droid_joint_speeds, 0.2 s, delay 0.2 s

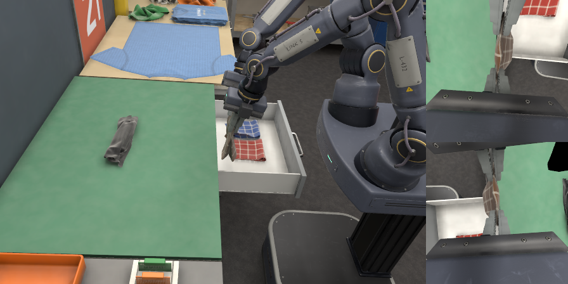R joints -20 34 -17 111 37 29 -120, 470 -67 876, 19 47 -86, 98 0 22, 5. L joints -37 41 -15 104 -15 32 -54, 471 18 878, 21 -10 -97, -98 0 -22, 4. Torso joints 475. Base. Camera 565 820 1443, -4 -79 -61, -100 -1 7

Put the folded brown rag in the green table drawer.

[0.34, 0.06, 0.06, 0.01, 0.02, 0.03, -0.27, 1.00, -0.04, 0.29, 0.09, -0.18, 0.07, 0.03, 0.11, 1.00, 0.000, 0.000, 0.000, 0.00]
